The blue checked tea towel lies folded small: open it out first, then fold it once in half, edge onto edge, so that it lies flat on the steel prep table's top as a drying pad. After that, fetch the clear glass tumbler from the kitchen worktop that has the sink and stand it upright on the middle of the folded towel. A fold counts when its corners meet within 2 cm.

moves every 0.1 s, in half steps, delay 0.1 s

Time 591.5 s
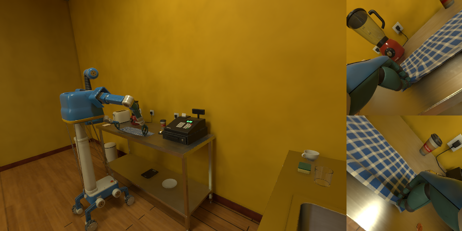C513 R403659713486597482559523577000t515531624i521546624m503546624e386549643 L297658793515597519442524423000t514460625i522450625m504447625e194615745

Le499498503
hold
L496498499
hold
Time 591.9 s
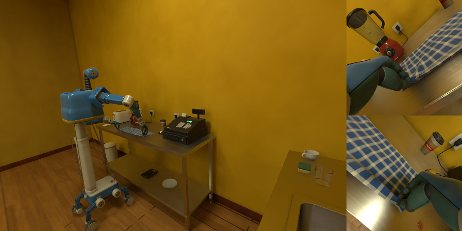C513 R403659712485597481559525577000t515531624i521546624m503546624e386548643 L297659793515597519441524423000t514460625i522450625m504447625e193615745

hold
R496498501501500497500t503528490i498483491 L498500501t505470486i497517492
R499500503503500497500t502519494i499493496m501499498 L498502501499500503500t503481492i498508496m500502498
R499504504506500494500t501501499i501514502m501515501 L500504500495500504500t502504498i499487501m500489500
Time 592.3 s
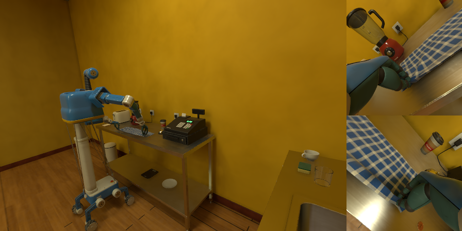C513 R403659712486597481559524577000t515531624i521546624m503546625e386549643 L297659793515597519441524423000t514460625i522450625m504447625e193614745

R500506506510500492500t500488500i501526501m500523501 L500506500491500505500t502520500i500479500m500483500
R498506505510500492500t500485501i500525501m501522501 L501506502491500505500t502524500i499480500m500484500
R499502504510500492500m501514500 L499504503493502505500t500519501i500484500m500487501
R499500503508500493500t500495500m501508499 L498500501493500505500t500507500i500493500
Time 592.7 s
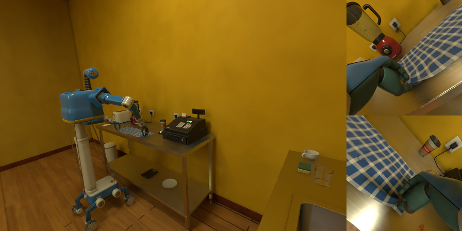C513 R404661713490598486560518578020t515528624i521563626m503563625e385552641 L297661793511598515441519422018t515469624i521436625m504435625e195615747

R498498501507500495500m501504500 L498498501495500504500
R496496501507500495500 L498496501497500503500
R497494499505500496500 L498496501497500503500
R497486499505500496500 L498488501494500502500
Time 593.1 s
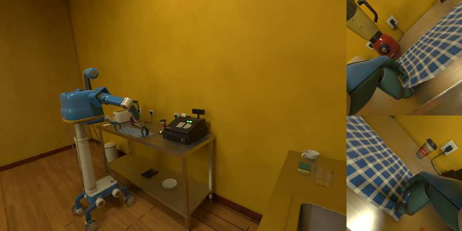C513 R404661714494600492560510579040t515520624i521574626m504574625e384554638 L297661793508599511440513421040t515481625i521426625m504426626e196615749

R498476501507500495500 L499478503495500504500
R499466503506500494500e498480488 L500466506495500504500
R502458506506500494500 L503458509495502504500
R509456514507498495500 L512458523495506504500
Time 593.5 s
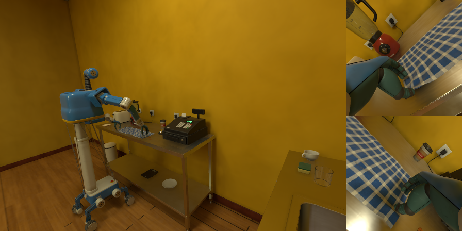C513 R404657714498600496561504579040t515519624i521574626m504574626e383552636 L297657793505600507440509421040t515481625i521426625m504426626e198616752

R519462523505496496500 L523462541495512504500
R528472539502492499500 L534472562495520504500
R538480548500490500500 L545480580497524503500
R539484550500490500500 L547484585497524503500
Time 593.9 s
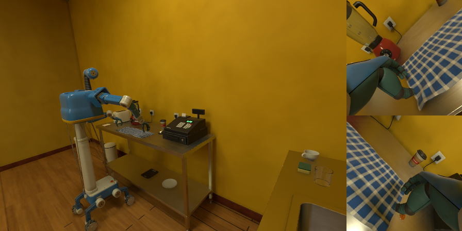C513 R408650718501600500559500581040t515519624i521574626m504574626e384548637 L301650799503600503434504425040t515481625i521426625m504426626e204615764

R535486545500492500500 L541486577497524503500
R526486531501494497500 L527488554496518501500e526476563
R512488517501496497500 L515490531498510501500e516482539
R504492505 L505494513500504500500
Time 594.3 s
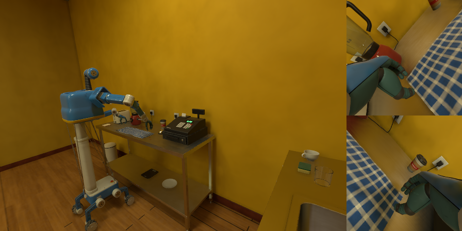C513 R417647729500600500553500585040t515519624i521574626m504574626e387547645 L312647817500600500421500439040t515481625i521426625m504426626e212611781

hold
hold
hold
hold
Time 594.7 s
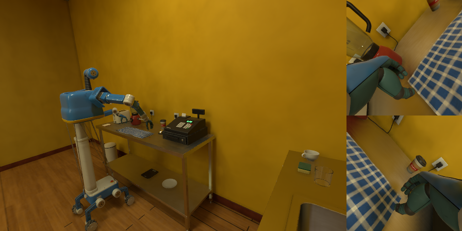C513 R418647730501600500552499585040t515519624i521574626m504574626e388547646 L312647819500600500420500440040t515481625i521426625m504426626e213610783

hold
R499500496502498499500 L494498502501504496500
R506502492506496498500 L494500506502510493500
R514504487513494495500 L492504513502516489500
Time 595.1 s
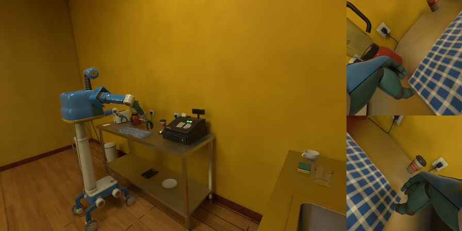C513 R418647730501600501552499586040t515519624i521574626m504574626e388547646 L313647819501600500419501441040t515481625i521426625m504426626e212609783

R522504484519492493500 L490508520505522483500
R526508478522490490500 L490510525505528479500
R526508478524490490500 L488510525505528477500
R528512476522490490500 L488510527505528477500
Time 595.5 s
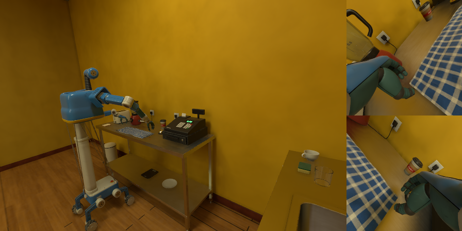C513 R423649727505599514546486587040t515519624i521574626m504574626e385552641 L312649823512599502412512455040t515481625i521426625m504426626e205606785

R530510477522488490500 L488510527505530477500
R531510479524488490500 L490510527505530477500
R531510479523490492500 L489512529503528478500e492466537
R528510478523490492500 L489512529504526480500e505496509
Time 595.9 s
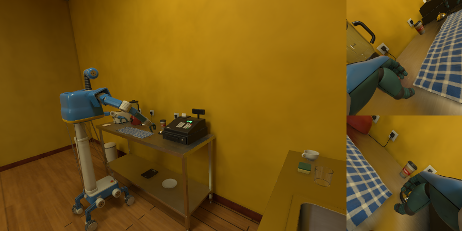C513 R430651723510595531537468587040t515519624i521574626m504574626e380562635 L311651829529596501407528476040t515481625i521426625m504426626e199597794

R527510480522490490500 L490510527504526480500e519520487
R527510480522492490500 L491508524505528477500
R528510478522490490500 L491508524505530477500
R531512479522490490500 L491510524505528479500
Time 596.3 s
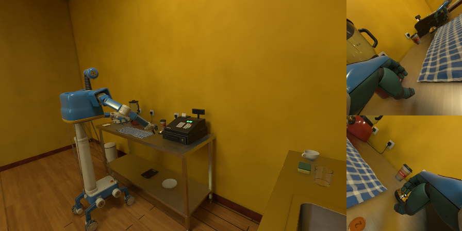C513 R437654719513587547528451583040t515519624i521574626m504574626e377571637 L309654835543590496410543495040t515481625i521426625m504426626e202600793

R530512481521490493500 L494508525505526479500
R521506486517492494500 L494508519505522483500
R511502490511496494500 L496504512502514489500
R504500494505498496500 L496500506502508495500
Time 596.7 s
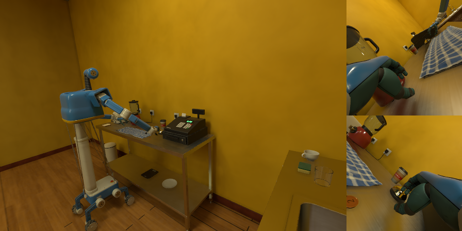C513 R443657715514578561519438576040t515519624i521574626m504574626e376581647 L308656840555583490418556513040t515481625i521426625m504426626e213603793

hold
hold
hold
R491482493496506501500 L489496487500498500500
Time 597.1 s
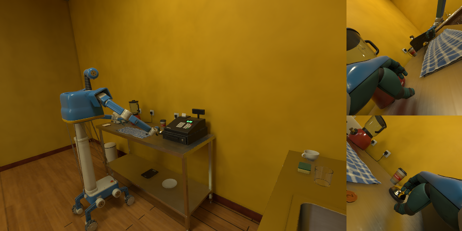C513 R444657715514577562517436575040t515519624i521574626m504574626e376584650 L308657841557582489420558517040t515481625i521426625m504426626e215603794

R483468489491512503500 L478496474501496502500
R471450483487516506500 L466494457501494504500
R461440480486520507500 L460492444499492504500
R456432477484522508500 L455492437499492504500e422500459
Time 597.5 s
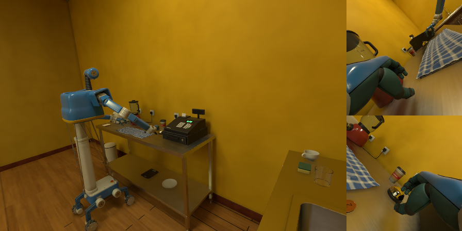C513 R441652713517581556525441577040t515519624i521574626m504574626e375574636 L305656836555583490418556515040t515481625i521426625m504426626e207604789

R454426478482524508500 L451492432499490504500e417492455
R452424478478526510500 L448494429500490506500
R450424479479526512500 L450494428500490506500
R456434482482522508500 L455494437501492504500
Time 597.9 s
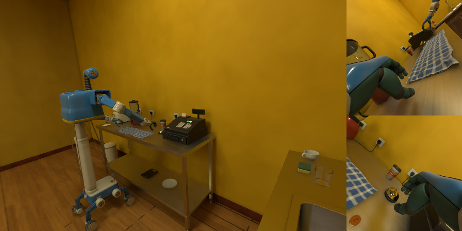C513 R433637707521589540543455578040t515519624i521574626m504574626e370558618 L294655822552585494415552509040t515481625i521426625m504426626e189603780

R469450483487516505500 L467494454501494502500
R483470489492510503500 L480496473
R495488498
hold
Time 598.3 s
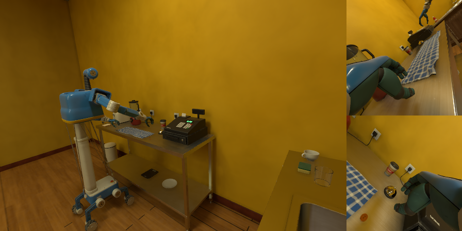C513 R425627702520594528555465576040t515519624i521574626m504574626e362554609 L287654811550586497414550505040t515481625i521426625m504426626e179600772

R501498502500500500500
hold
R496496499500500500500
hold
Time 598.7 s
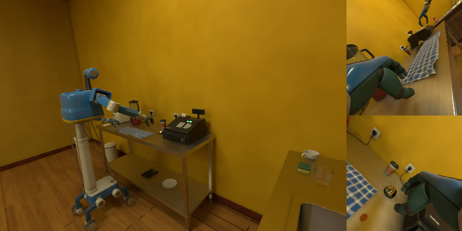C513 R426627703520594528555466576040t515519624i521574626m504574626e362554609 L287655811550587497414550505040t515481625i521426625m504426626e179600771

R494496494499504503500t500488501i500511500m500512500e499494498 L495496498501498502500
R491494486498510505500t500477501i500523500m500523500 L492494494499494504500
R485492476496518506500t500472499i500529498m500524501 L486490490497488510500
R478490461493526511500t500479498m500521499 L478486486498484513500e462454524
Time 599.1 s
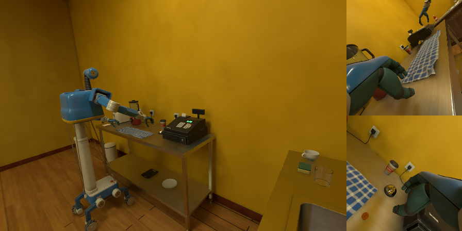C513 R425627702519594526558467575051t515514625i521580626m504580626e361554608 L287654811549587498413549504040t515481625i521426625m504426626e178599772

R475488452492532513500m500512499 L475482483499480515500e459440535
R472488450491534511500 L473482484497480516500e464438531
R475488452491534511500 L477482483496480514500e473466503
R475488453492532513500t500499500 L481482481496480512500e481506458
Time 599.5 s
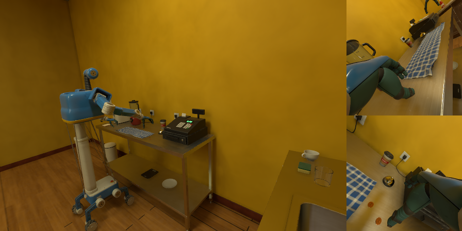C513 R420625692516597517576477561096t515489623i521605624m504605625e352558602 L282652808538592503408538490040t515481625i521426625m504426626e170588778

R475490453492532513500 L480482484496478514500e490534429
R477490451490534514500 L476484485497478516500e497538423
R476490449490534514500 L476484485497478516500
R475490452492532513500 L476484487499480515500
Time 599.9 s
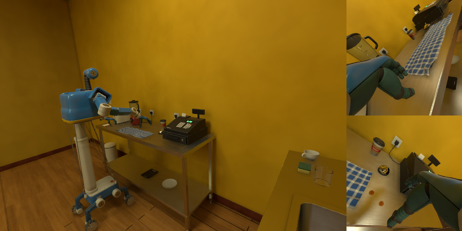C513 R415623681508599507591489540096t515488623i521605624m504606625e345559598 L277648805528596505408528474040t515481625i521426625m504426626e167592765

R477492459491528511500 L479486488499482515500
R483492470493522509500 L484490491498486511500
R490494482496514506500 L490494497498492507500
L496496499
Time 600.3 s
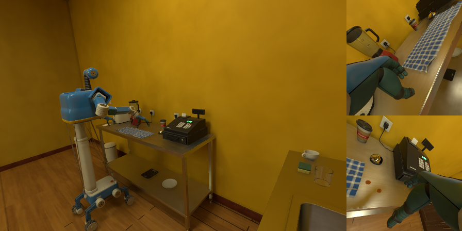C513 R410622673501600501597498522096t515488623i521605624m504606625e342558596 L273646802518598507409519463040t515481625i521426625m504426626e168597754

hold
hold
hold
hold
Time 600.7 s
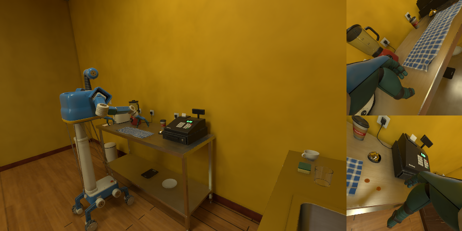C513 R410622671500600500598500518096t515488623i521605624m504606625e342558596 L272645802516599507410517461040t515481625i521426625m504426626e168597754

hold
R501498502
hold
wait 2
B500499500
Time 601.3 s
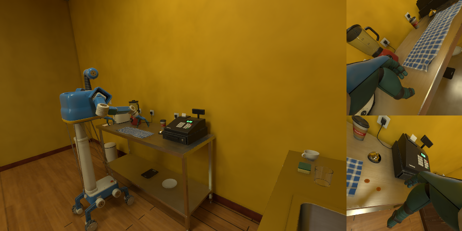C513 R410622671500600500598500518096t515488623i521605624m504606625e342558596 L272645802516599507410517461040t515481625i521426625m504426626e168597754

B498493500
B495481500
B492468500
B490456500
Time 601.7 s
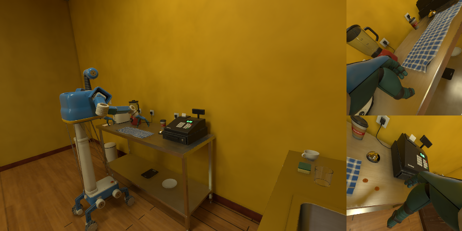C513 R411621670500600499598500518096t515488623i521605624m504606625e344558593 L273646800516599506410517461040t515481625i521426625m504426626e170597751

L513492483503498501500 B488447500
R515508482 B487442500
B486440500
B486441500
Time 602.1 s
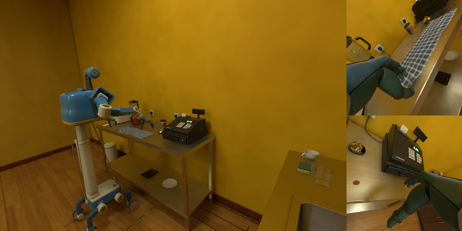C513 R427622647499600500598501518096t515488623i521605624m504606625e357558575 L289645778516599507410517460040t515481625i521426625m504426626e184598732

B487447500
B489455500
B491465500
L489502510 B494476500
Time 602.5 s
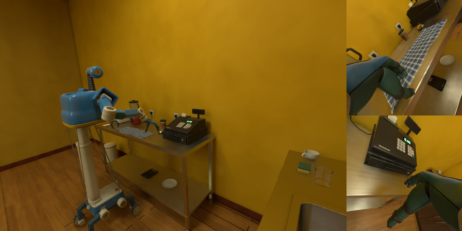C513 R441623627499600501598501518096t515488623i521605624m504606625e371558556 L303645758515599508410517460040t515481625i521426625m504426626e197597712

B498490500
B500497500
B500495500
B500490500
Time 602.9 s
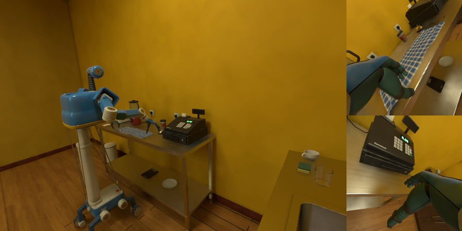C513 R443622625500600500598500518096t515488623i521605624m504606625e375558550 L305645755515599507410517460040t515481625i521426625m504426626e201597707

B500485500
B500480500
B500475500
B500471500
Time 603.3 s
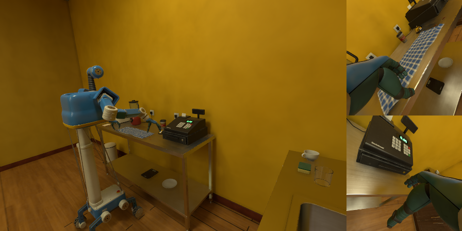C513 R447621621500600500598500518096t515488623i521605624m504606625e379558546 L309646752516598507410517460040t515481625i521426625m504426626e206597703

B500468500
B500465500
B500461500
B500457499
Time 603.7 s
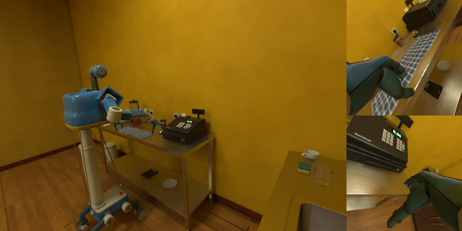C513 R459622611500600500598500518096t515488623i521605624m504606625e390558537 L321646741516599507410517460040t515481625i521426625m504426626e216597694

B500454499
B500450500
B500446500
B500442500
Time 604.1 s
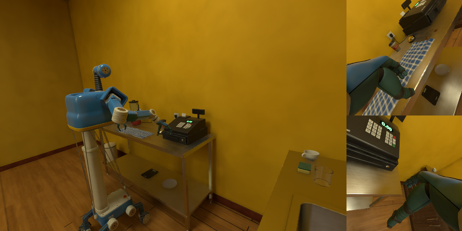C513 R474621597500600500598500518096t515488623i521605624m504606625e405558524 L336646728516599507410517460040t515481625i521426625m504426626e231597681

B500440500
B500438500
B500436500
B500434500
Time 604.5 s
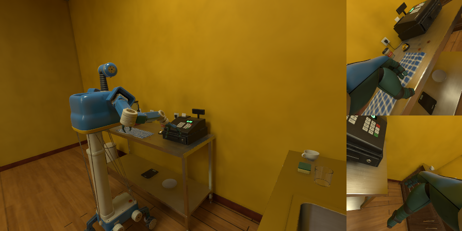C513 R495622579500600500598500518096t515488623i521605624m504606625e424558506 L357646710516599507410517460040t515481625i521426625m504426626e251597663

B500431499
B500430499
B500429500
B500426500
